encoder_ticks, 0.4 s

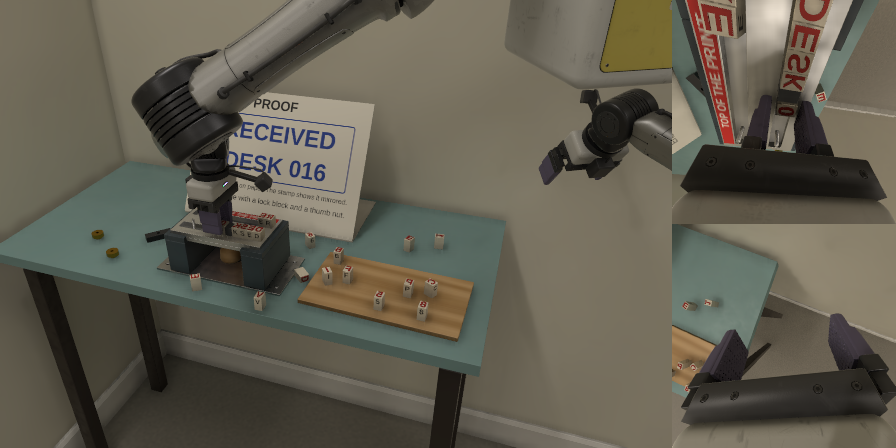R joints -33 1 -24 133 -24 -69 20, 262 -121 961, 57 0 -82, 0 -100 0, 94. L joints 3 58 -27 81 60 -66 65, 369 542 865, 0 0 -100, -86 51 0, 29. Torso joints 537. Base. Camera -592 498 1422, 84 -17 -52, -20 -98 0
1668,2065,1772,3567,1778,1268,2276,94,2083,2713,1742,2966,2726,1302,2791,29,537,0,0,2048

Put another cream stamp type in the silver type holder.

1668,2065,1772,3567,1778,1268,2276,94,2076,2730,1750,2992,2735,1291,2803,29,537,0,0,2048
